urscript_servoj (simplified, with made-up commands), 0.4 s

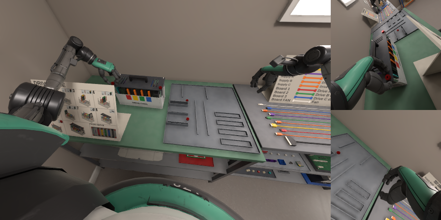R joints 51 38 -28 83 49 -79 3, 609 -274 236, 0 -1 -100, 96 27 -1, 28, tips 15 25 124, 24 68 125, 7 68 125, -10 40 66, -21 39 60. L joints 54 48 -17 46 79 -98 -84, 516 476 182, 0 1 -100, -39 92 1, 28, tips 15 -25 124, 24 -69 125, 6 -68 125, -10 -40 64, -22 -40 57. Torso joints 368. Base. Head 17 49. Camera 85 22 572, 61 19 -77, 28 -96 -1
right: servoj([0.8979, 0.6613, -0.4837, 1.4444, 0.8567, -1.3727, 0.0449])
right: rq_move(182)
right: set_thumb([0.015, 0.025, 0.124])
right: set_index([0.024, 0.068, 0.125])
right: set_middle([0.007, 0.068, 0.125])
right: set_ring([-0.010, 0.040, 0.066])
right: set_little([-0.021, 0.039, 0.060])
left: servoj([0.9478, 0.8349, -0.2880, 0.8004, 1.3712, -1.7071, -1.4689])
left: rq_move(181)
left: set_thumb([0.015, -0.025, 0.124])
left: set_index([0.024, -0.069, 0.125])
left: set_middle([0.006, -0.068, 0.125])
left: set_ring([-0.010, -0.040, 0.064])
left: set_little([-0.022, -0.040, 0.057])
set_torso([0.368])
set_base([0.000, 0.000, 0.0000])
set_head([0.2882, 0.8493])

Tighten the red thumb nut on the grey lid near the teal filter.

right: servoj([0.8961, 0.6631, -0.4830, 1.4498, 0.8567, -1.3740, 0.0474])
right: set_index([0.024, 0.067, 0.125])
right: set_middle([0.007, 0.068, 0.126])
right: set_little([-0.021, 0.039, 0.059])
left: servoj([0.7797, 0.8921, -0.1979, 1.0061, 1.3983, -1.5971, -1.2326])
left: rq_move(188)
left: set_thumb([0.015, -0.027, 0.124])
left: set_index([0.024, -0.068, 0.125])
left: set_middle([0.006, -0.067, 0.125])
left: set_ring([-0.010, -0.040, 0.066])
left: set_little([-0.021, -0.039, 0.059])
set_base([0.000, 0.000, 0.0001])
set_head([0.2874, 0.8468])
